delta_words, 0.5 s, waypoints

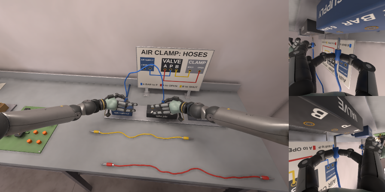R 109 632 563, -62 47 63, -72 0 -69, 9, tips 0 -17 130, 23 83 144, 0 10 131, -23 82 144. L -104 624 582, 77 33 55, -58 1 81, 9, tips 0 16 129, 23 -78 145, 0 -11 132, -23 -80 144. Base. Camera 742, 0 71 70, 100 0 0

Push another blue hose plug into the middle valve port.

R down 20 near 2 close 9t500511493i500505497m500483489r500505497 L down 17 tipaway 1 tipright 1 close 9t500487492i500501500m500519488r500502501 B500500500
